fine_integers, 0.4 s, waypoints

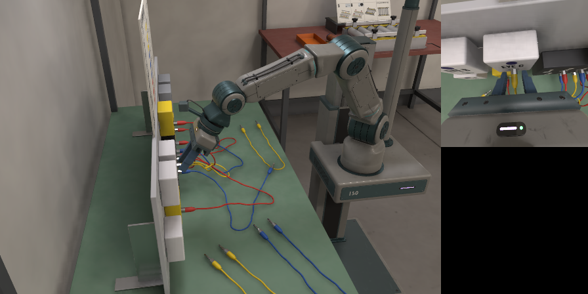R 291 -651 229, 2 -58 -82, -100 -2 -1, 32. Base. Camera 1192 -649 821, -85 10 -52, 13 99 -2
29085,-65076,22906,18902,-18597,6120,3158,0,0,0

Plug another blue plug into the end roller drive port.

28082,-63155,24485,18550,-18903,5874,3158,1,0,3
